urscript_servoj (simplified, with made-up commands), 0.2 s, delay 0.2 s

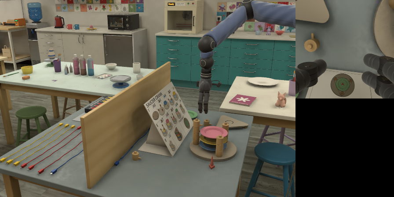R joints 99 46 -118 117 -68 -4 65, 648 -255 155, 0 1 -100, -7 100 1, 56, tips 0 -40 176, 15 38 178, -15 39 178. Torso joints 784. Base. Camera 312 1338 786, 37 -86 -34, -92 -39 -2
servoj([1.7311, 0.7977, -2.0598, 2.0435, -1.1836, -0.0658, 1.1301])
rq_move(162)
set_thumb([0.000, -0.040, 0.176])
set_index([0.015, 0.038, 0.178])
set_middle([-0.015, 0.039, 0.178])
set_torso([0.784])
set_base([0.000, 0.000, 0.0000])

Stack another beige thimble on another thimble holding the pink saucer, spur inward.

servoj([1.6955, 0.9091, -2.1152, 1.9860, -1.1272, -0.1058, 0.9237])
rq_move(161)
set_index([0.015, 0.039, 0.178])
set_torso([0.781])
set_base([0.000, 0.000, -0.0007])
